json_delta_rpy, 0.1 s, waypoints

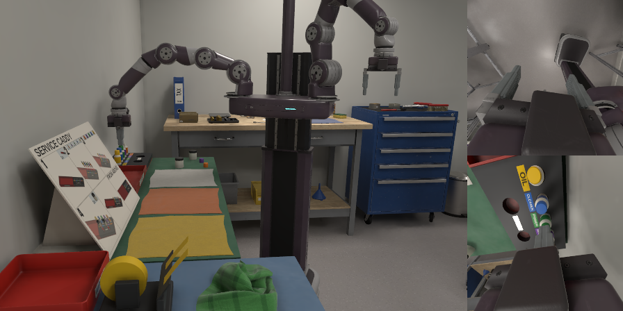R 286 -667 105, 0 0 -100, 46 -89 0, 0. L 202 402 355, 0 1 -100, -1 -100 -1, 94. Base. Camera 1664 392 431, -91 -34 -22, -35 94 1

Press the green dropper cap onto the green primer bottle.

{"right": {"position": {"x": -0.6, "y": 0.4, "z": -9.8}, "rotation": {"roll": 0.5, "pitch": 0.2, "yaw": 0.3}}, "left": {"position": {"x": 0.0, "y": 0.5, "z": -0.2}, "rotation": {"roll": -0.4, "pitch": -0.1, "yaw": 0.5}}, "base": {"forward": -0.3, "left": -0.6, "turn_left": 0.1}}
